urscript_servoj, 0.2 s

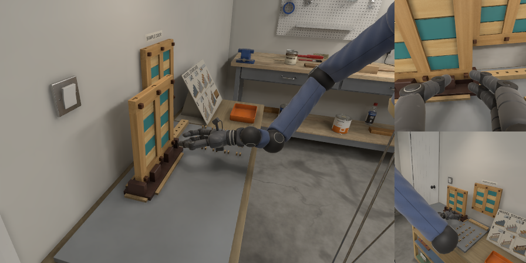R joints 27 47 -79 108 55 -38 137, 780 -242 105, 97 0 -26, -4 -99 -13, 38, tips 0 -32 177, 15 29 178, -15 29 178. Torso joints 881. Base. Camera 492 643 637, 23 -85 -46, -96 -28 4
servoj([0.4726, 0.8244, -1.3822, 1.8800, 0.9571, -0.6693, 2.3874])
rq_move(191)
set_thumb([0.000, -0.032, 0.177])
set_index([0.015, 0.029, 0.178])
set_middle([-0.015, 0.029, 0.178])
set_torso([0.881])
set_base([0.000, 0.000, 0.0000])

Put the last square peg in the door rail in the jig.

servoj([0.4183, 0.8226, -1.4096, 1.9570, 1.1219, -0.6157, 2.2182])
rq_move(112)
set_thumb([0.000, -0.058, 0.177])
set_index([0.015, 0.056, 0.178])
set_middle([-0.015, 0.056, 0.178])
set_base([0.000, 0.000, -0.0004])
